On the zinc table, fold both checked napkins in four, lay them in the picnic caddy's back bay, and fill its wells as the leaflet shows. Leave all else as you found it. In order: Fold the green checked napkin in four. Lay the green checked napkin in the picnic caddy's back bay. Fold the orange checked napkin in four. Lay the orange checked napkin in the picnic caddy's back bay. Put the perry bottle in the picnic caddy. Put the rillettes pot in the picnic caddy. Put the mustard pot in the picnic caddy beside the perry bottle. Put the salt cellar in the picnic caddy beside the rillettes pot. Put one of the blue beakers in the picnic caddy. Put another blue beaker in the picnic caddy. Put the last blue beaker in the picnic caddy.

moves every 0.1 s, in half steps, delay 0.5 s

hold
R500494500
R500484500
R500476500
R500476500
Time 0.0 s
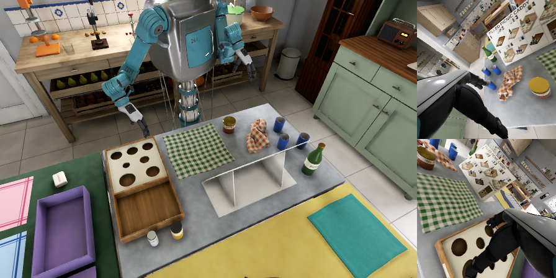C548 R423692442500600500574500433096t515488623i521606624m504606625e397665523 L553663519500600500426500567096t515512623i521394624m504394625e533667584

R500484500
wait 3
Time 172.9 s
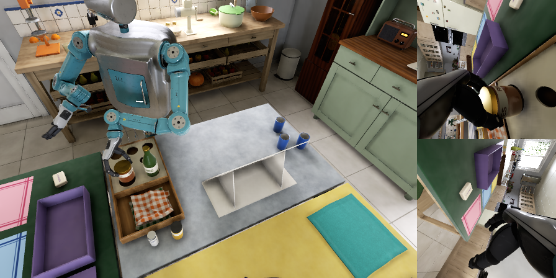C548 R318692438417554490512501401078t515500625i522593626m504594626e306679516 L412705393548582468555500583065t516496624i521416626m504417625e475668425

L506498485
L505496487
hold
hold
hold
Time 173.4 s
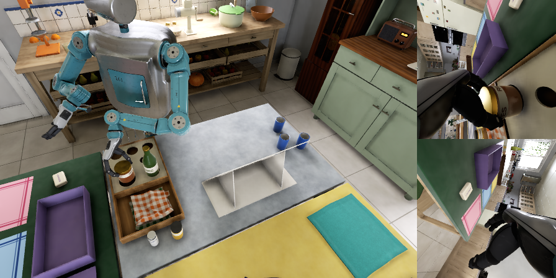C548 R318692438417554490512500401078t515500625i522593626m504594626e306679516 L412706393548582468556500583065t516496624i521416626m504417625e475668425

L496506499
L494514501
L496518501
L498518501
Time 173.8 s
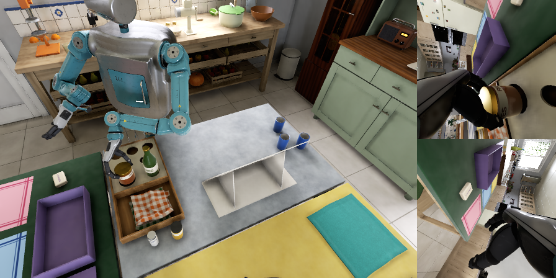C548 R318692438417554490512500401078t515500625i522593626m504594626e306679516 L412706391548582468556500583065t516496624i521416626m504417625e476667424

L500522500
L500524500
L500526500
L500526502
L500516502t500471497
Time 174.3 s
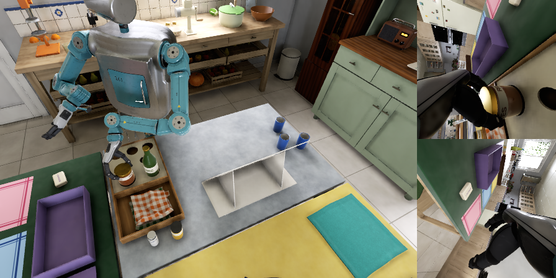C548 R318692438417554490512500401078t515500625i522593626m504594626e306679516 L412709390548582468555500583065t516496624i521416626m504417625e475669425

hold
hold
hold
L502502500t500485500i500510499m500505499
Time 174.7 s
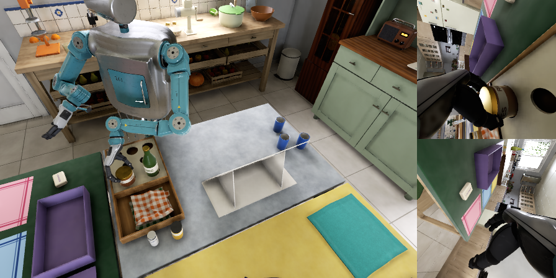C548 R318692438417554490512500401078t515500625i522593626m504594626e306679516 L412713390548582468556500583065t516496624i521416626m504417625e475670427

Lt501500500i500501500m500501500
L500500500t500501500i500499500m500499500
Lt500501500i500498500m500498500
Lt500501500i500498500m500498500
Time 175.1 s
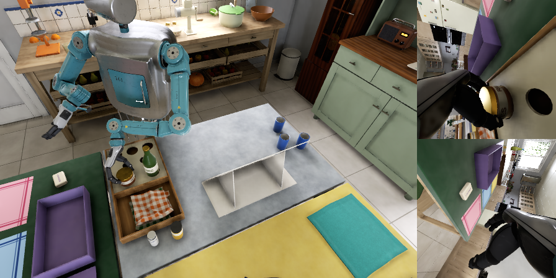C548 R318692438417554490512500401078t515500625i522593626m504594626e306679516 L412716391548582468556500583065t515496624i521416625m504417625e475671427

Lt500502500i500497500m500497500
Lt500507500i500490500m500489500
Li500490500m500489500
Lt500502500
Lt500498500
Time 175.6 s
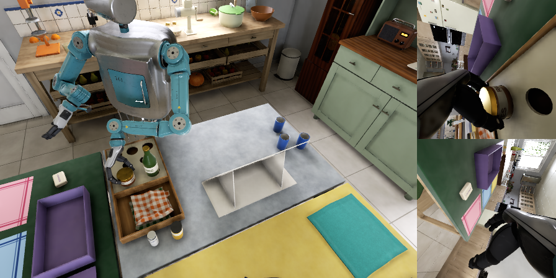C548 R318692438417554490512500401078t515500625i522593626m504594626e306679517 L412716390548582468556500583070t515499624i521414625m504415625e475671427

hold
hold
hold
L500478500t500496500i500504500m500504500
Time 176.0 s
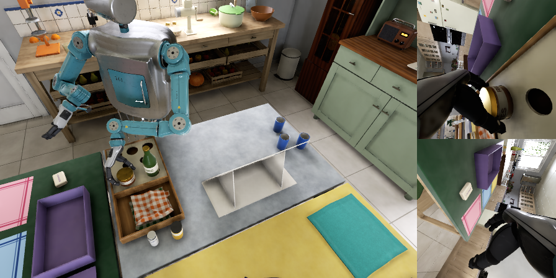C548 R318692438417554490512500401078t515500625i522593626m504594626e306679517 L412716391548582468556500583086t515506624i521404626m504405625e475671427

L502456499501500502500t500494501i500503501m500502500e506480485
L516442483501496504500t500498500i500501500
L536442467502492509500t500497500i500501500m500501500
L557462450505488514500t500491500i500506500m500503500
L571486434508484518500t500500499i500502500m500502500
L578500428508482520500t500502500
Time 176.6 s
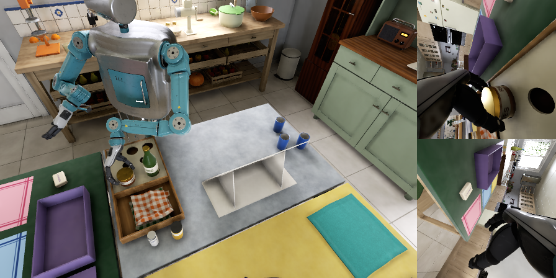C548 R318692438417554490512500401078t515500625i522593626m504594626e306679516 L412713391548582468556500583081t515501624i521406626m504405625e475671427

L578502428506482520500e568478508
L578500430506482520500e562474508
L578498428506482520500
L578500428508482520500
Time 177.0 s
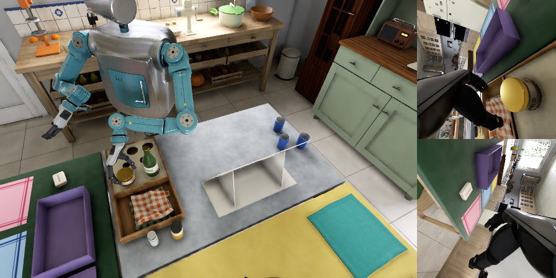C548 R318692438417554490512500401078t515500625i522593626m504594626e306679517 L420703383543586473550502587071t515494625i521409626m504407625e483665424

L578502428507482522500
L578502428505484522500
L578502430506484520500
L580500430506482520500
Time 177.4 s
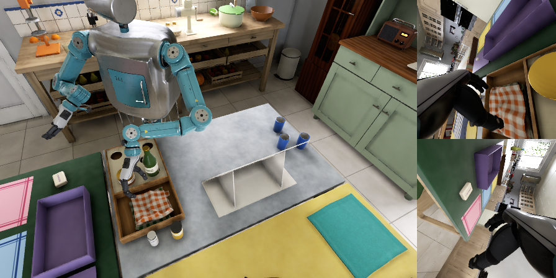C548 R318691438417554490512500401078t515500625i522593626m504594626e306679517 L436704368533593483537504593076t515498625i521408626m504408625e497661426

L578500430506482520500
L578500430504484519500
L571500434504484517500
L557502450505486514500
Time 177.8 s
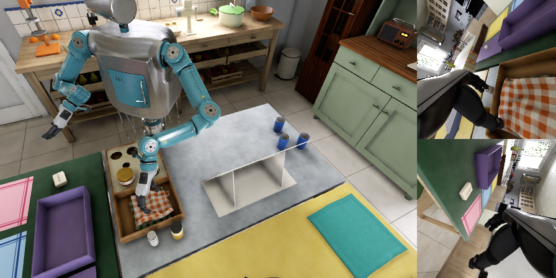C548 R318692438417554490512500401078t515500625i522593626m504594626e306678517 L455704351518598493523503597076t515498625i521408626m504408625e506656428

L539502464502492511500
L521500480499496504500
hold
L500500500500500500500
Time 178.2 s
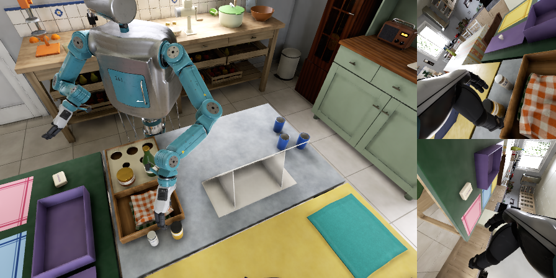C548 R318692438417554490512500401078t515500625i522593626m504594626e306678517 L470705337505600499511501599076t515498625i521408626m504408625e505653426

hold
hold
L500516500t500495500i500504500m500505500
L502534500t500490500i500509500m500511500e496506499
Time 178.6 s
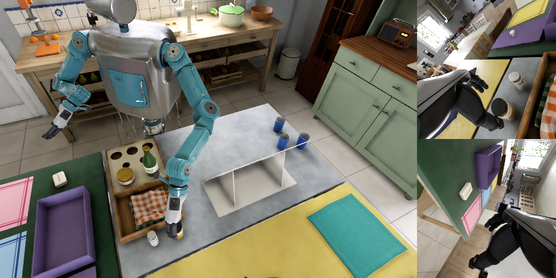C548 R318692438417554490512500401078t515500625i522593626m504594626e306678517 L475705332500600500507500600076t515498625i521408626m504408625e503652424

L502544500t500498500i500501500m500501500
L502544500t500492500i500504500m500502500
L501542502t500498500m500503500
L502536500t500497500i500503500
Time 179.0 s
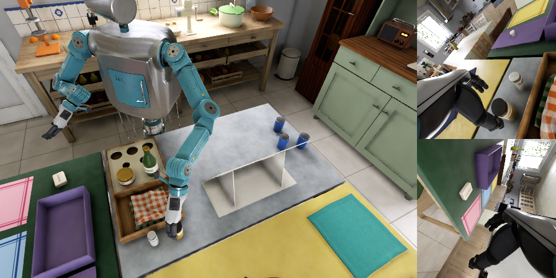C548 R318692438417554490512500401078t515500625i522593626m504594626e306678517 L476706332500600500507500600074t515498625i521409626m504409625e503653424

L500522500t500499500i500503500
L500508500t500494499
Lt500499500i500501500
Lt500497500i500502500m500502500
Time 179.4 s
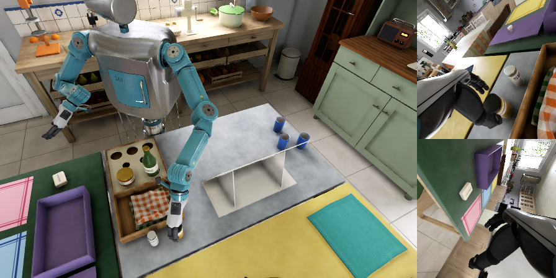C548 R318692438417554490512500401078t515500625i522593626m504594626e306679516 L476715332500600500507500600060t515489625i521415626m504414625e501655424

Lt500502500i500501500m500501500
Lt500496500i500504500m500505500
Lt500496500i500505500m500505500
Lm500505500
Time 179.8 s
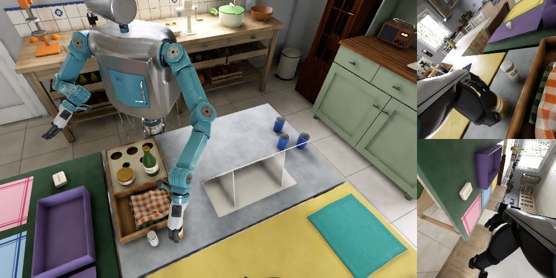C548 R318692438417554490512500401078t515500625i522593626m504594626e306679516 L476718332500600500507500600054t515487624i521418626m504418626e500656424

Lt500496500i500506500m500506500
Lt500496500i500507500m500506500
Lt500501500i500507500m500506500
Li500502500m500506500
Lt500498499i500503499m500501499
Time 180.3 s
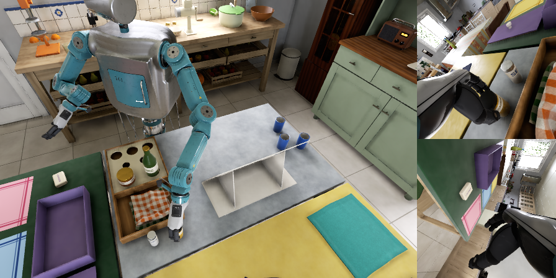C548 R318692438417554490512500401078t515500625i522593626m504594626e306679516 L476718332500600500507500600046t515483624i521423626m504423626e500656424

Lt501489498i500506498m500501499
Lt501483498i500510498m500502499
hold
Lt501486498m500503499
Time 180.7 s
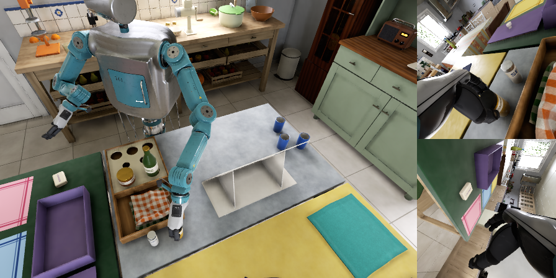C548 R318692438417554490512500401078t515500625i522593626m504594626e306679516 L476718332500600500507500600040t515484625i521428626m504430626e500656424

Lm500504499
hold
hold
L500476500
L500448500
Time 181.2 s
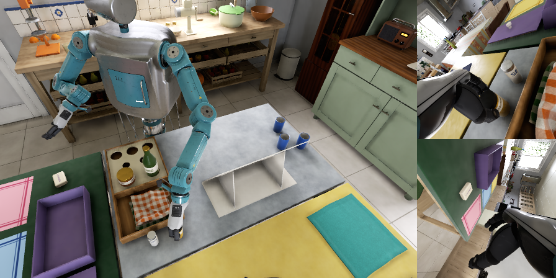C548 R318692438417554490512500401078t515500625i522593626m504594626e306679516 L476718332500600500507500600037t515481624i522428626m504429625e500656424

L500420500t501486497i499511497
L498406501t501485497i499512497
L486400505500504500500t502483497i499513497m501505499
L472408514500508500500t502481496i499514497m501505498
L446436530500518500500
L422464545502528500500e510490502
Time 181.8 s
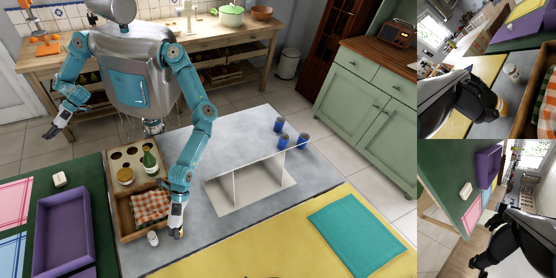C548 R318692438417554490512501401078t515500625i522593626m504594626e306679516 L476713332500600500507500600037t515481624i522428626m504430625e502655424

L405482554502532500500
L403488553500532500500
L403492555500534500500
L403492555502534500500
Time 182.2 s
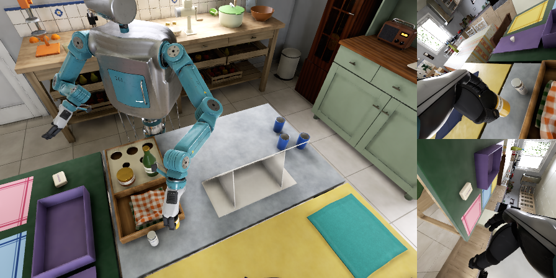C548 R318692438417554490512500401078t515500625i522593626m504594626e306679516 L473693333500600499509501600037t515481624i521429626m504430625e506649424

L403490555502534500500
L403490555500534500500
L406492560500534500500
L413494566502536500500
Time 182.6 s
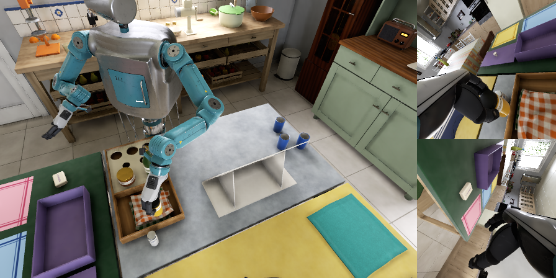C548 R318692438417554490512500401078t515500625i522593626m504594626e306679516 L453688345500600499533501594037t515481624i521429626m504430625e506649424

L425496577502536500500e487504495
L438500588501538502500
L462506600501536502500
L486510605500536500500
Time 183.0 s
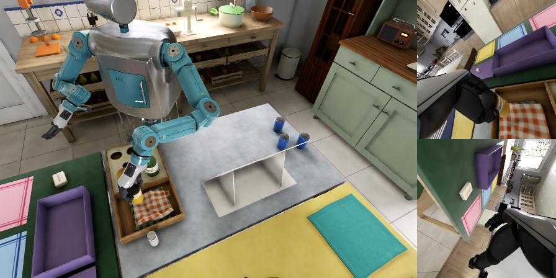C548 R318692438417554490512501401078t515500625i522593626m504594626e306679516 L435686356500600499553500585037t515481624i521429626m504430625e502650422

L506514608500532500500
L520516607502530500500
L531518606502526500500
L537518603502526500500
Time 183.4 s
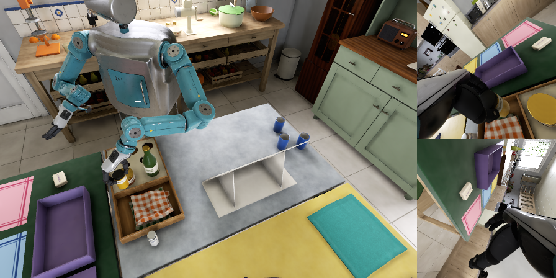C548 R318692438417554490512501401078t515500625i522593626m504594626e306679516 L417685374500600500576500565037t515481624i521429626m504430625e500653422

L538520601502526499500
L535522595502524499500
L525538568502516500500
L515552534502508500500
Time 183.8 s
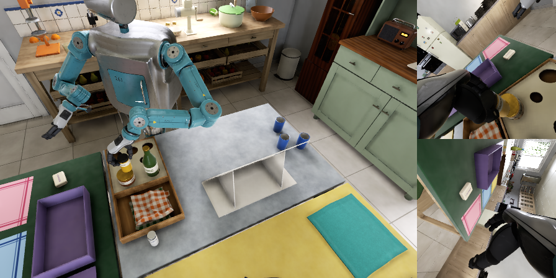C548 R318692438417554490512500401078t515500625i522593626m504594626e306679516 L419688397500600499589501546037t515481624i521429626m504430625e510654429

L506556512
L501548502
L500528500
hold
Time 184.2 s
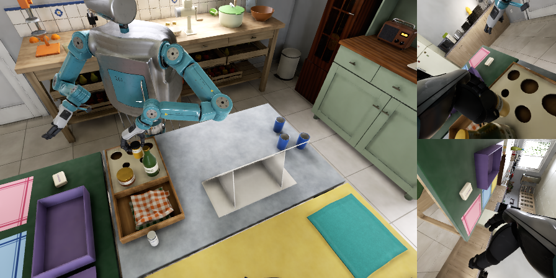C548 R318692438417554490512500401078t515500625i522593626m504594626e306679516 L426693417500600499595500530037t515481624i521429626m504430625e521652437

hold
hold
L498510501e499500498
L495518503e496504499
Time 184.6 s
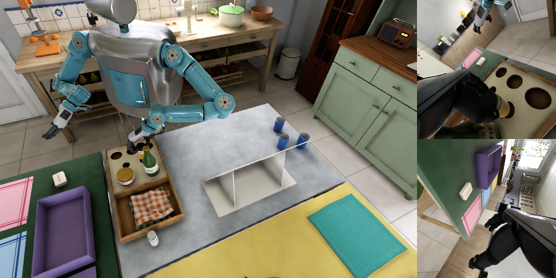C548 R318692438417554490512501401078t515500625i522593626m504594626e306679516 L427703420500600500596500528037t515481624i521429626m504430625e522655440

L497522503
L499522504
L500524500
L500528500
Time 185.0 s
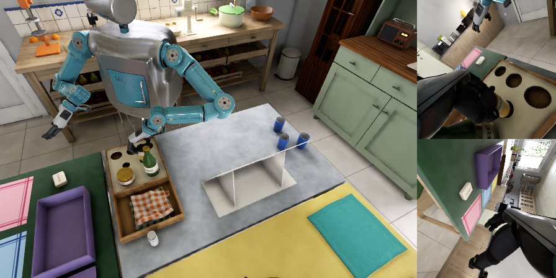C548 R318692438417554490512500401078t515500625i522593626m504594626e306679516 L427704420500600500596500528037t515481624i521429626m504430625e521655440

L500530500
L500528500
L500518500
hold
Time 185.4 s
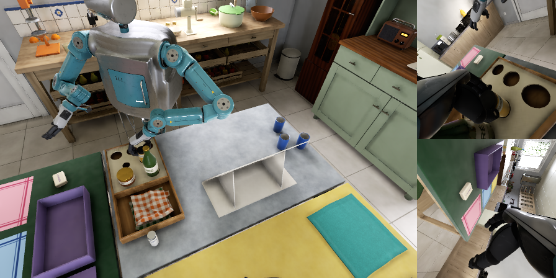C548 R318692438417554490512500401078t515500625i522593626m504594626e306679516 L427709421500600500596500528037t515481624i521429626m504430625e521657440

hold
hold
L500500500t501490499i500507499m500502500
Lt499500500i500501500m500501500
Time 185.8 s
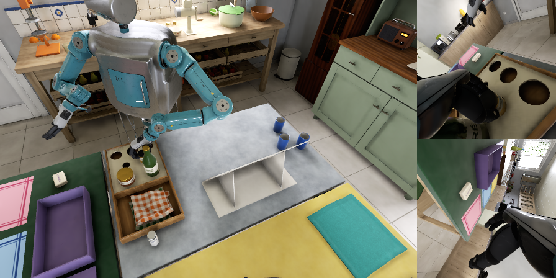C548 R318692438417554490512500401078t515500625i522593626m504594626e306679516 L427716421500600500596500528037t515481624i521429626m504430625e520659442

Lt500501500i500499500m500499500
Lt500501500i500498500m500498500
Lt500501500i500498500m500497500
Lt500502500i500497500m500497500
Lt501508500i500491500m500491500
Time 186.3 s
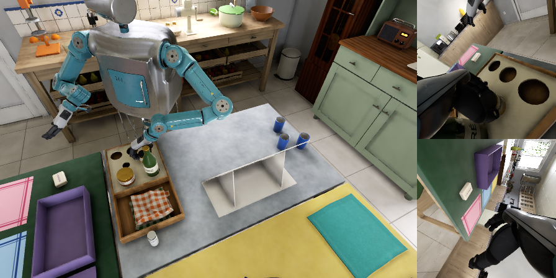C548 R318692438417554490512500401078t515500625i522593626m504594626e306679516 L427716420500600500596500528038t515482624i521429626m504430625e520659442

Li500491500m500491500
Lt500504500i500494499m500493500
hold
Lt500499500
hold
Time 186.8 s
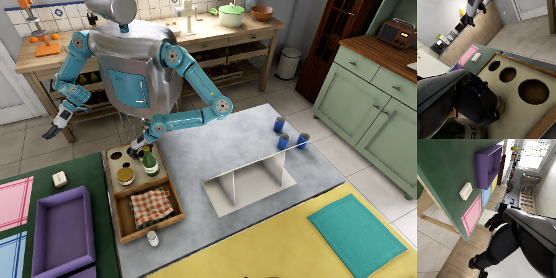C548 R318692438417554490512500401078t515500625i522593626m504594626e306679516 L427716421500600500596500528044t515485625i521425626m504426625e520659442

hold
hold
L500476502t500498500i500501500m500501500
L496450501t500494500i500504500m500502500
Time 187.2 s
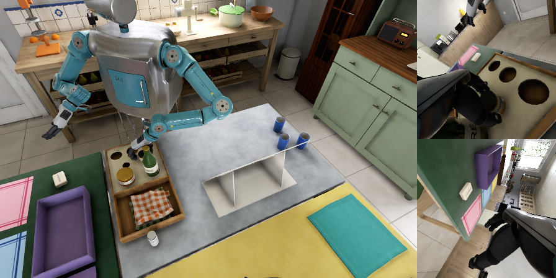C548 R318692438417554490512500401078t515500625i522593626m504594626e306679516 L427716421500600500596500528057t515490625i521417625m504418625e520659442

L485430486497498497500t500499500i500501500m500501500
L471428466495496497500t500494499i500504500m500503499
L452446443491494496500t500501500i499500500m500501500
L440470422487492493500t500501500i499500500
L437482411485492492500i500499500
L444486407485492492500
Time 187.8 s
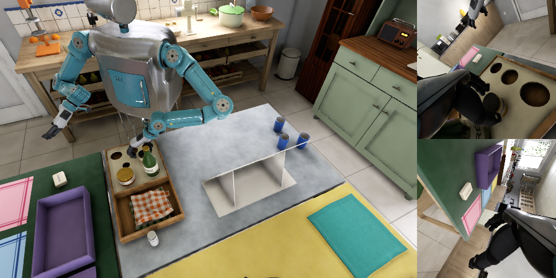C548 R318692438417554490512500401078t515500625i522593626m504594626e306679516 L426711421500600500596500528054t515488625i521419625m504418625e520658441

L466490402483490492500
L489494397481488492500
L516502397481490493500
L540508400481490493500e506482491
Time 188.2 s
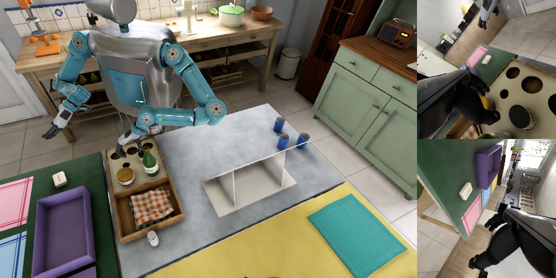C548 R318692438417554490512501401078t515500625i522593626m504594626e306679516 L416699407504600493594498533051t515486624i521420625m504420625e505660429

L557512405481490492500
L564512410483490492500
L566512413485490494500
L568512413485492494500
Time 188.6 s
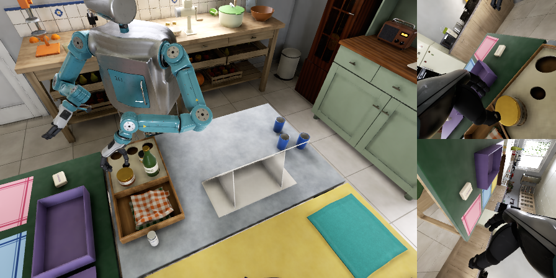C548 R318692438417554490512500401078t515500625i522593626m504594626e306679516 L410697388510598483592497539052t515487624i521420625m504420625e496659424

L568514413483492492500
L565514415483490492500
L563514414483490492500
L565512415483492492500
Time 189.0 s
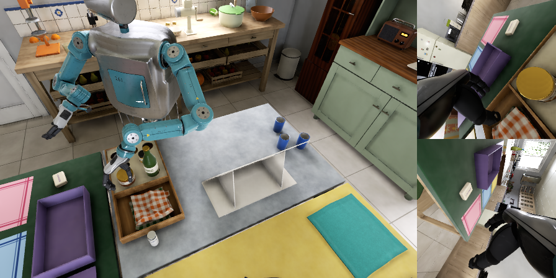C548 R318692438417554490512500401078t515500625i522593626m504594626e306679516 L422699365518594472588497547052t515487624i521420625m504420625e499656423

L565512415485492492500
L560512420485492492500
L548510435487492495500
L534506452491494496500
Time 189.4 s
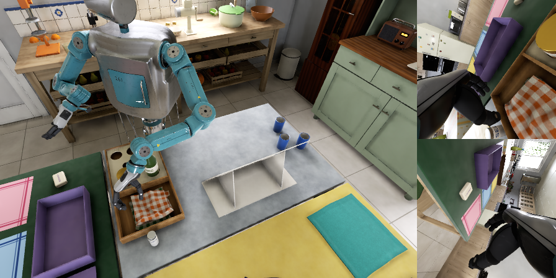C548 R318692438417554490512500401078t515500625i522593626m504594626e306679516 L436702347525589463585498553052t515487624i521420625m504420625e499655423

L518502475
L506502493498500500500
hold
L500500500
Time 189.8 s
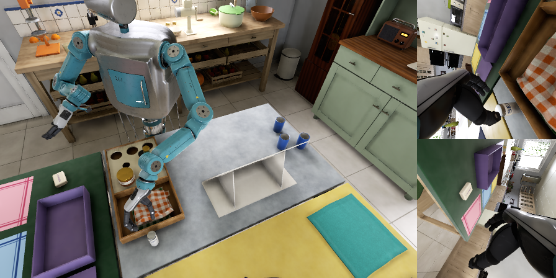C548 R318692438417554490512500401078t515500625i522593626m504594626e306679516 L448704331531584457582499557052t515487624i521420625m504420625e496654421

hold
L499508498t500499500i500501500m500501500
L497524493t500495500i500503500m500502500
L497538493t500497500i500502500m500502500
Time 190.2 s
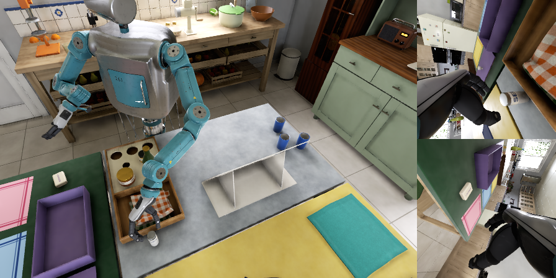C548 R318692438417554490512500401078t515500625i522593626m504594626e306679516 L453705324534582454581500559052t515487624i521420625m504420625e494654420

L499544498
L500546500t500493499i500505500m500503499
L500542500t500499500i500501500m500501500
L500528500t500494500i500504500m500502500
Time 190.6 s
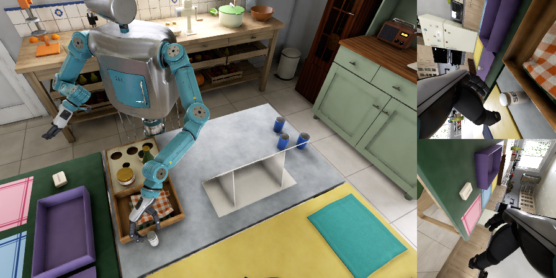C548 R318692438417554490512500401078t515500625i522593626m504594626e306679516 L453706324534582454581500559051t515486624i521420625m504420625e494654420

L500514500t500502500i500499500
L500504500
Li500499500
hold
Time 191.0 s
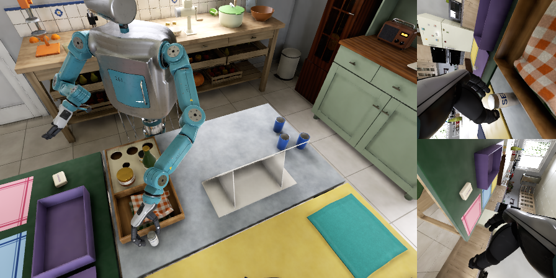C548 R318692438417554490512500401078t515500625i522593626m504594626e306679516 L453715323534582454581500559042t515481624i521424625m504423625e489657420

Lt500498500i500502500m500503500
Lt500495500i500505500m500505500
Lm500505500
Lt500496500i500504500m500505500
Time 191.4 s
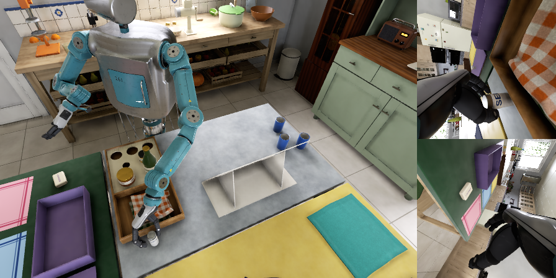C548 R318692438417554490512500401078t515500625i522593626m504594626e306679516 L453718323534582454581500559043t515482624i521424625m504424625e487658420

Lt500497500i500504500m500505500
Lt500497500i500504500m500505500
Lt500496500i500504500m500505500
Lt500496500i500504500m500505500
Lt500501500i500499500m500505500
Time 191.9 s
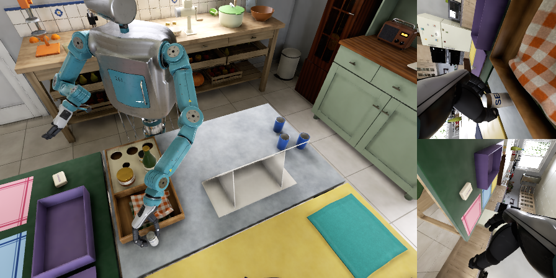C548 R318692438417554490512500401078t515500625i522593626m504594626e306679516 L453718323534582454581500559033t515478624i521429625m504430625e487658420

Li500499500m500505500
Lm500505500
Lm500505500
Lt500495499i500502499m500500499
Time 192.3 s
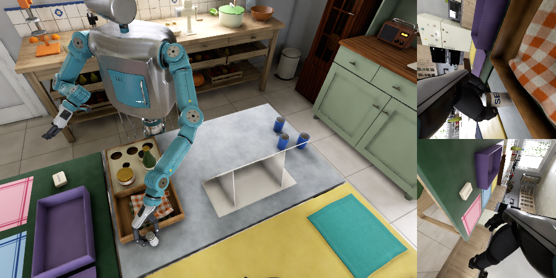C548 R318692438417554490512500401078t515500625i522593626m504594626e306679516 L453718323534582454581500559026t515475624i521433626m504436625e487658420

Lt501491499i500505499m500500499
Li500504499
Lt500494499m500502499
Lt500494499i500505499m500503499
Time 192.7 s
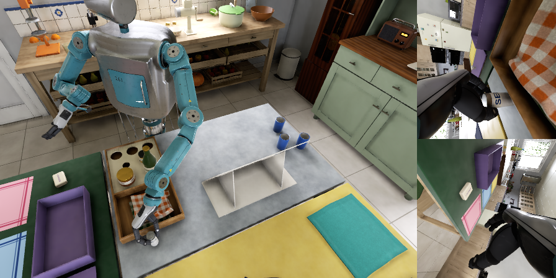C548 R318692438417554490512500401078t515500625i522593626m504594626e306679516 L453718323534582454581500559026t515478624i521432625m504441626e487658420

Lt500492498i500506499
hold
Lt501490498i499507499m500504499
L500486500
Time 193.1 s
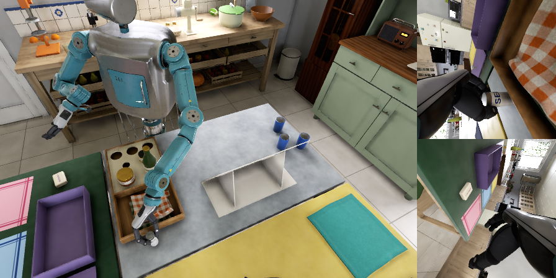C548 R318692438417554490512500401078t515500625i522593626m504594626e306679516 L453718323534582454581500559023t515474624i521433625m504440625e487658420

L500464500i499508498
L500436500e528472494
L500414500t500489498
L496402507t500488497
